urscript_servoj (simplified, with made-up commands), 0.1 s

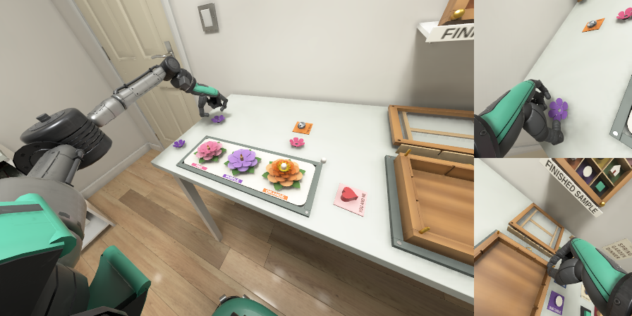R joints 121 72 -83 113 -103 79 -138, 559 -287 968, 0 -1 -100, 100 -1 0, 0, tips 14 42 123, 19 52 126, 6 44 68, -10 41 61, -21 40 55. L joints 102 65 -79 60 109 -66 -41, 646 461 858, 0 -2 -100, -85 53 -1, 32, tips 15 -15 107, 16 -79 108, 6 -44 74, -10 -40 66, -21 -39 59. Torso joints 128. Base. Head 31 30. Camera 202 47 1164, 57 45 -69, 50 -86 -15
right: servoj([2.1061, 1.2576, -1.4502, 1.9641, -1.7905, 1.3875, -2.4166])
right: rq_move(255)
right: set_thumb([0.014, 0.042, 0.123])
right: set_index([0.019, 0.052, 0.126])
right: set_middle([0.006, 0.044, 0.068])
right: set_ring([-0.010, 0.041, 0.061])
right: set_little([-0.021, 0.040, 0.055])
left: servoj([1.7821, 1.1285, -1.3724, 1.0424, 1.9023, -1.1576, -0.7125])
left: rq_move(171)
left: set_thumb([0.015, -0.015, 0.107])
left: set_index([0.016, -0.079, 0.108])
left: set_middle([0.006, -0.044, 0.074])
left: set_ring([-0.010, -0.040, 0.066])
left: set_little([-0.021, -0.039, 0.059])
set_torso([0.128])
set_base([0.000, 0.000, 0.0000])
set_head([0.5443, 0.5186])

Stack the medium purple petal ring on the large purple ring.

right: servoj([2.1073, 1.2576, -1.4493, 1.9639, -1.7888, 1.3888, -2.4172])
right: set_thumb([0.015, 0.045, 0.122])
right: set_index([0.019, 0.049, 0.125])
left: servoj([1.7758, 1.0996, -1.3618, 0.9865, 1.9104, -1.1674, -0.7625])
left: rq_move(172)
left: set_thumb([0.016, -0.015, 0.107])
left: set_index([0.015, -0.079, 0.108])
left: set_ring([-0.010, -0.041, 0.065])
left: set_little([-0.022, -0.039, 0.059])
set_base([0.000, 0.000, -0.0002])
